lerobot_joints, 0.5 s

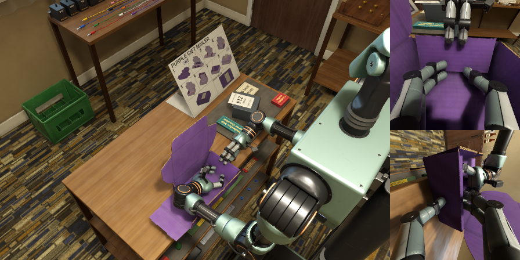R joints 0 5 82 73 -84 -96, 423 -57 879, 5 92 -38, 3 38 92, 29, tips 0 -27 145, 12 19 147, -12 20 147. L joints 3 -4 75 62 -84 -10, 422 -2 851, 0 -91 -42, -100 0 0, 30, tips 0 24 145, 12 -23 146, -12 -23 147. Torso joints 814. Base. Camera 21 609 2010, 42 -49 -77, -76 -65 0
{"right_j1.pos": 0.0, "right_j2.pos": 5.0, "right_j3.pos": 82.0, "right_j4.pos": 73.0, "right_j5.pos": -84.5, "right_j6.pos": -95.8, "right_grip.pos": 23, "right_thumb_x.pos": 0.0, "right_thumb_y.pos": -26.7, "right_thumb_z.pos": 144.9, "right_index_x.pos": 11.5, "right_index_y.pos": 18.7, "right_index_z.pos": 146.7, "right_middle_x.pos": -11.5, "right_middle_y.pos": 19.5, "right_middle_z.pos": 147.1, "left_j1.pos": 3.2, "left_j2.pos": -3.6, "left_j3.pos": 74.8, "left_j4.pos": 62.1, "left_j5.pos": -83.9, "left_j6.pos": -10.4, "left_grip.pos": 24, "left_thumb_x.pos": 0.0, "left_thumb_y.pos": 24.2, "left_thumb_z.pos": 145.3, "left_index_x.pos": 11.5, "left_index_y.pos": -22.8, "left_index_z.pos": 146.4, "left_middle_x.pos": -11.5, "left_middle_y.pos": -22.6, "left_middle_z.pos": 146.6, "t1.pos": 813.6, "forward.pos": 0.0, "left.pos": 0.0, "turn_left.pos": 0.0}

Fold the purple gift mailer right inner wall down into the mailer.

{"right_j1.pos": 1.3, "right_j2.pos": 6.0, "right_j3.pos": 79.6, "right_j4.pos": 75.9, "right_j5.pos": -87.1, "right_j6.pos": -98.0, "right_grip.pos": 29, "right_thumb_x.pos": 0.0, "right_thumb_y.pos": -31.0, "right_thumb_z.pos": 145.1, "right_index_x.pos": 11.5, "right_index_y.pos": 23.7, "right_index_z.pos": 147.2, "right_middle_x.pos": -11.5, "right_middle_y.pos": 24.5, "right_middle_z.pos": 147.6, "left_j1.pos": 0.0, "left_j2.pos": -4.4, "left_j3.pos": 78.6, "left_j4.pos": 61.6, "left_j5.pos": -82.0, "left_j6.pos": -8.8, "left_grip.pos": 24, "left_thumb_x.pos": 0.0, "left_thumb_y.pos": 24.3, "left_thumb_z.pos": 145.0, "left_index_x.pos": 11.5, "left_index_y.pos": -22.9, "left_index_z.pos": 146.4, "left_middle_x.pos": -11.5, "left_middle_y.pos": -23.6, "left_middle_z.pos": 146.6, "t1.pos": 813.6, "forward.pos": 0.0, "left.pos": 0.0, "turn_left.pos": 0.0}
